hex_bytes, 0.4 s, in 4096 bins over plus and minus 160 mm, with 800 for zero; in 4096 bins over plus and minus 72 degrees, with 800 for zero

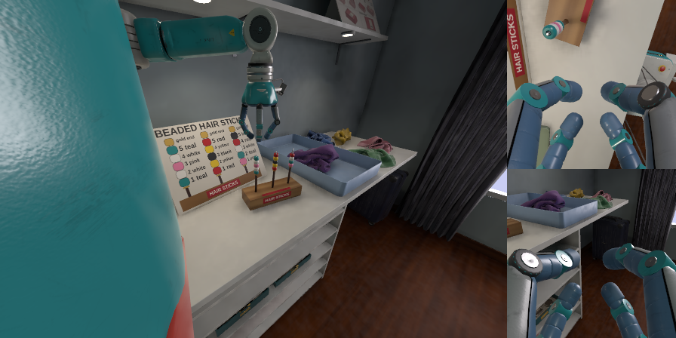R 223 262 14, 44 0 90, 64 70 -31, 30, tips 0 -22 123, 22 0 123, 0 21 123, -22 0 123. L 15 131 441, 0 100 1, 100 0 -2, 26, tips 0 20 123, 19 0 123, 0 -19 123, -20 0 123. Base. Head 58 28. Camera 409, 0 47 88, 100 0 0

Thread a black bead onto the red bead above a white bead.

800800800800800800C4580080080080080080080080080080080080075576A9737FB7F39B4CBB800800800800800800800800800800800800800800800800800
